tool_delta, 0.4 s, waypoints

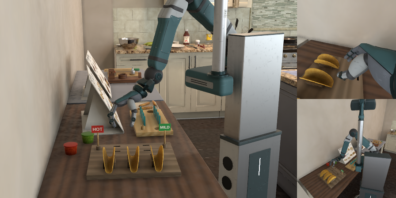R -102 455 1402, -3 85 -53, -100 0 6, 52, tips 16 13 124, 22 81 125, 4 80 125. Base. Camera 597, 0 25 97, 100 1 0

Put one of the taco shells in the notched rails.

R546451561509500486499t500500500i500500500m500500500 B500500500
